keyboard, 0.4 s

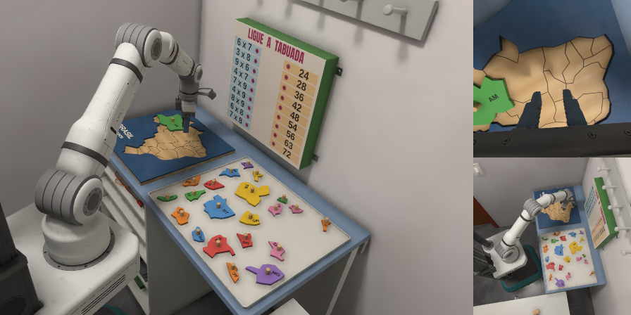R -119 737 1244, -5 100 -1, 21 0 -98, 30. Camera 1580, 6 57 82, 99 -10 0

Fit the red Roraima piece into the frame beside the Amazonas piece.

> d50 f1 s107 e6 j2
